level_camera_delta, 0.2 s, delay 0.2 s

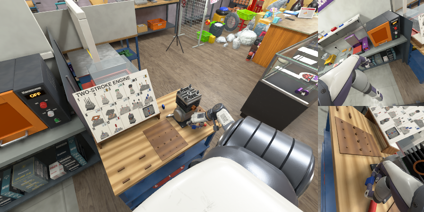R 235 798 554, -4 99 10, -98 -6 20, 11, tips 18 28 107, 18 64 108, 6 43 68, -10 41 60, -21 39 54. L -575 300 -156, 12 98 12, 70 0 -71, 96, tips 15 12 123, 21 -106 124, 4 -106 125, -13 -107 122, -28 -104 102. Base. Head -44 47. Camera 815, 0 73 68, 100 0 0

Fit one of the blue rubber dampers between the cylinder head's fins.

R499485487500500500489t504531480i507471477m500501497r500501498l500501498 L500500500 B500500500
